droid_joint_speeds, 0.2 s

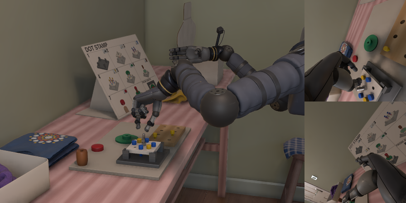R joints 25 25 10 100 -93 60 -132, 596 -226 261, 14 99 6, 99 -14 -3, 96, tips 15 -12 123, 21 106 124, 4 106 125, -13 107 122, -28 104 102. L joints 66 60 -68 120 39 -81 36, 543 291 103, 11 38 -92, -97 24 -2, 9, tips 15 -30 125, 15 -65 125, 6 -43 72, -10 -41 63, -22 -41 58. Torso joints 681. Base. Camera -49 1543 562, 39 -88 -26, -91 -41 0

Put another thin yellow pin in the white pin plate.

[-0.01, 0.00, 0.00, 0.00, 0.00, 0.00, -0.01, 0.00, 0.000, 0.000, 0.000, 0.000, 0.000, 0.000, 0.000, 0.000, 0.000, 0.000, 0.000, 0.000, 0.000, 0.000, 0.000, 0.17, -0.49, -0.18, 0.16, -0.13, -0.64, 0.52, 0.91, 0.000, 0.000, 0.000, 0.000, 0.000, 0.000, 0.000, 0.000, 0.005, 0.000, 0.000, 0.005, 0.004, 0.005, 0.003, 0.005, 0.000, 0.000, 0.00]
